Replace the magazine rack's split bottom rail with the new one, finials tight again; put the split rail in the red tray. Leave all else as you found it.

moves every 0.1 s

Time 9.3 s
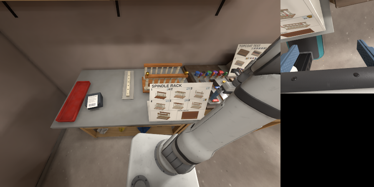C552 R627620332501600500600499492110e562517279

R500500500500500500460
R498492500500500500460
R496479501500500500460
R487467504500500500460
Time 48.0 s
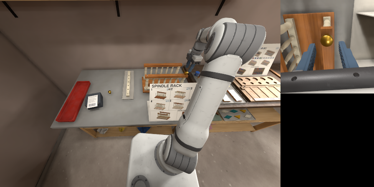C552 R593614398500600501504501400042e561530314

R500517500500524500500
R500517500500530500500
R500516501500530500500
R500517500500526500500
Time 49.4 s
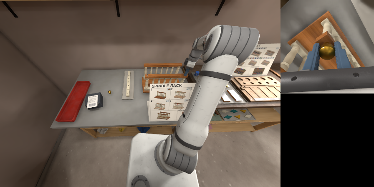C552 R593626398500600501452501412026e562533317

R500499500500478500500
R500499500500457500500
R500499500500450499500
R500499500500449499500
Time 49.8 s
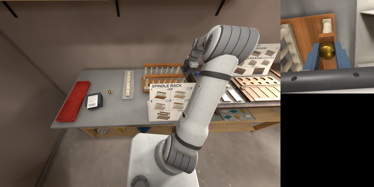C552 R593626398501600501510501400026e562533317

R500499500500448500500
R500499500500449500500
R500499500500449500500
R500499500500449500500
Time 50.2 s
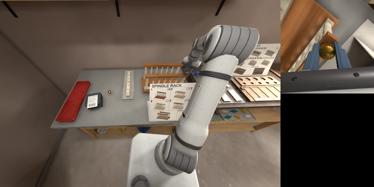C552 R593625398500600501577500436027e562533317

R500499500500449500500
R500499500500449500500
R500499500500449500500
R500499500500449500500
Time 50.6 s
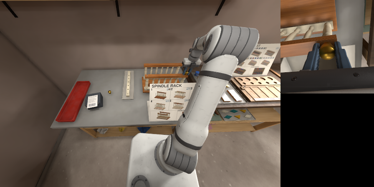C552 R593625398500600500600500507027e562533317

R500499500500449500500
R500499500500448500500
R500499500500448500500
R500499500500449500500
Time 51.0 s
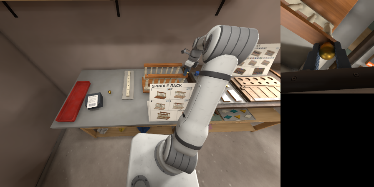C552 R593625398500600500566500575026e562533317

R500499500500449500500
R500499500500449500500
R500499500500449500500
R500499500500449500500
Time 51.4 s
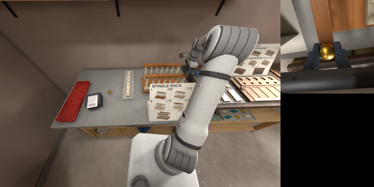C552 R593625398500600500495500600026e562533317

R500499500500449500500
R500499500500449500500
R500499500500449500500
R500499500500456500510
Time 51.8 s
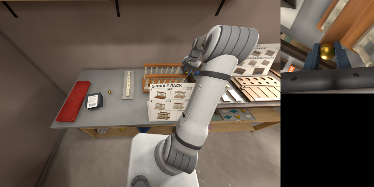C552 R593625398501600500428501569026e562533317

R500499500500493500500
R500499500500533500500
R500499500500552500500
R500500499500555500500
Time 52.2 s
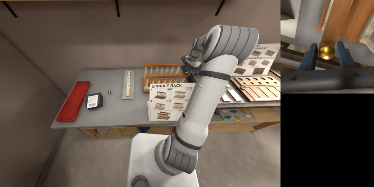C552 R593625398500600500467500594036e562533317

R500500499500556500500
R500500500500556500500
R500500500500555500500
R500500500500555500500
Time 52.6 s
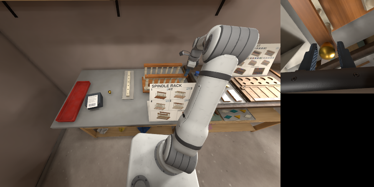C552 R593625398500600500548500588036e562533317

R500500500500555500500
R500500500500556500500
R500500500500556500500
R500500500500555501500
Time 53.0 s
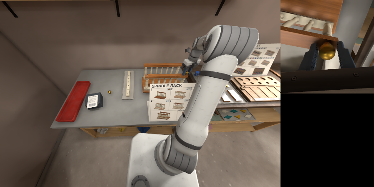C552 R593625398500600500597500523036e562533317

R500500500500555501500
R500500499500555500500
R500499499500555500500
R500499500500556500500
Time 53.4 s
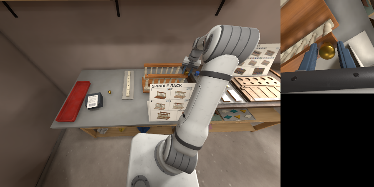C552 R593625398500600501588500453036e562532317

R500500500500556500500
R500500500500555500500
R500499500500555500500
R500499500500555500500
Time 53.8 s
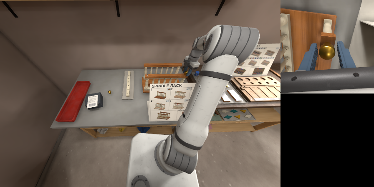C552 R594625398501600501514501401036e562533317

R500500500500555500500
R500500500500556500500
R500500500500556500500
R500500500500555500500
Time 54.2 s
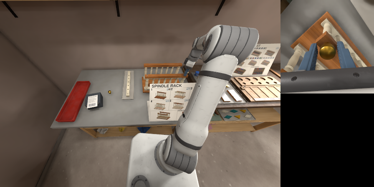C552 R594625398501600500435501424036e562533317

R500500500501555500500
R500500499501555500500
R500499499500555500500
R500499500500548500464
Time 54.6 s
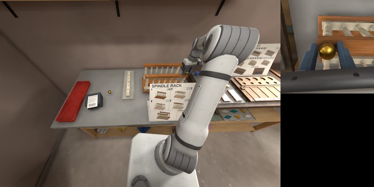C552 R594625398501600500400501495036e562533317

R500500500500509500500
R500500500500468500500
R500500500500449500500
R500500500500445500500
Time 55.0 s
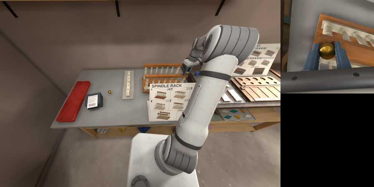C552 R593625398501600501412501452027e562533317

R500500500500444500500
R500500500500444500500
R500500500500444500500
R500500500500445500500
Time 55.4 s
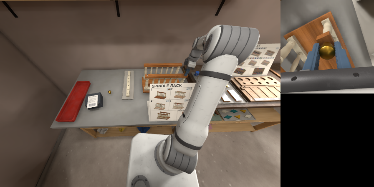C552 R593625398501600501477501403026e562533317

R500500500500445500500
R500500500500444500500
R500500500500444500500
R500500500500445500500
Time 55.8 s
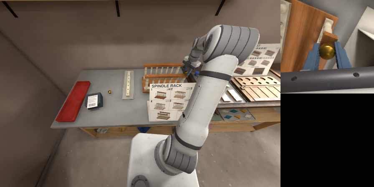C552 R593625398500600501557500418026e562533317

R500500500500445500500
R500500500500444500500
R500500500500444500500
R500500500500445500500
